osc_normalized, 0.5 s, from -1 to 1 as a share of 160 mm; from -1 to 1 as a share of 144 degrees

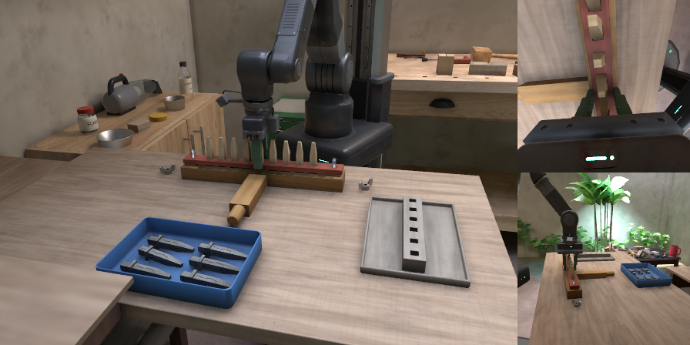R 429 44 55, 0 0 -100, -90 -43 0, 35. Base. Camera 1161 692 469, -68 -61 -41, -65 76 -4

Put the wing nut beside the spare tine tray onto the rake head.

[0.006, -0.002, 0.107, 0.000, 0.001, 0.000, 0.09, 0.000, 0.000, 0.000]
